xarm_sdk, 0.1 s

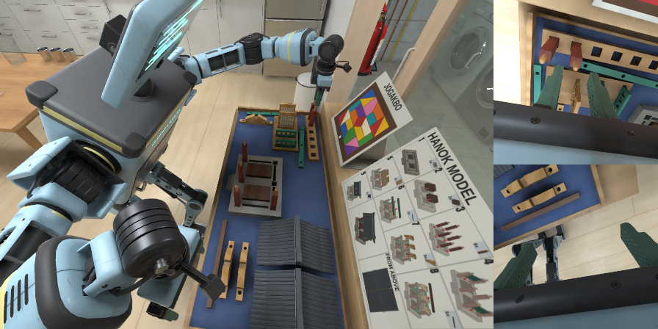R 402 -363 1030, 0 0 -100, -1 -100 0, 110. L 612 422 962, 0 0 -100, 15 -99 0, 32. Base. Camera 549 -438 1506, -18 62 -76, 96 27 -1
right.set_servo_cartesian([402.1, -362.6, 1030.1, -179.7, -0.2, -0.5])
right.set_gripper_position(850)
left.set_servo_cartesian([611.8, 422.1, 961.7, -179.9, 0.0, 8.5])
left.set_gripper_position(249)
base.move(0.0, 0.0, 0.0)

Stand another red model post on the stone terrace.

right.set_servo_cartesian([402.1, -362.7, 1029.9, -179.7, -0.2, -0.5])
left.set_servo_cartesian([611.8, 422.1, 954.7, -179.9, -0.1, 8.5])
base.move(0.0, 0.2, 0.0)
